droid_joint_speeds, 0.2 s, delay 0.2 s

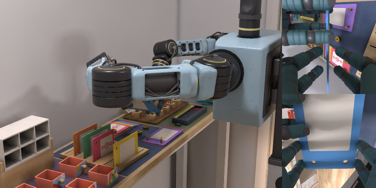R joints 77 45 -80 121 -81 55 -24, 375 28 980, -6 69 -73, 5 -72 -69, 84, tips 19 -50 131, 19 50 131, -19 51 132, -19 -50 131. L joints 97 61 -99 117 -58 46 136, 437 65 1000, 6 -74 -67, -5 67 -74, 18, tips 19 17 130, 19 -17 130, -19 -18 130, -19 16 130. Torso joints 671. Base. Camera -336 1298 1455, 48 -83 -29, -87 -50 -1

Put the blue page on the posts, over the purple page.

[0.12, 0.14, -0.08, 0.23, -0.31, 0.01, 0.55, 0.38, 0.000, 0.000, 0.000, 0.000, 0.000, 0.000, 0.000, 0.000, 0.000, 0.000, 0.000, 0.000, 0.06, -0.02, 0.10, -0.21, 0.20, 0.45, -0.29, 0.83, 0.000, 0.000, 0.000, 0.000, 0.000, 0.000, 0.000, 0.000, 0.000, 0.000, 0.000, 0.000, 0.000, 0.000, 0.000, 0.00]
